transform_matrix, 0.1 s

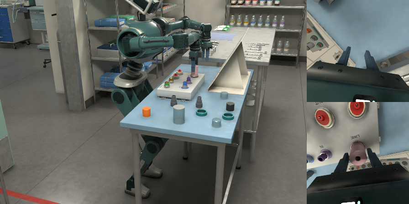R 358 52 111, 1 0 -100, 0 100 0, 55. L 360 318 114, 0 -1 -100, -71 71 -1, 43. Base. Camera 886 -1916 728, -36 85 -38, 93 38 -3
right matrix: -1.000 0.002 0.007 0.358 0.002 1.000 0.001 0.052 -0.007 0.001 -1.000 0.111; gripper: 0.055
left matrix: -0.709 -0.705 0.003 0.360 -0.705 0.709 -0.008 0.318 0.004 -0.007 -1.000 0.114; gripper: 0.043
base: 0.000 0.000 0.000

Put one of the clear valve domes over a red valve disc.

right matrix: -1.000 0.002 0.006 0.358 0.002 1.000 0.001 0.052 -0.006 0.001 -1.000 0.127
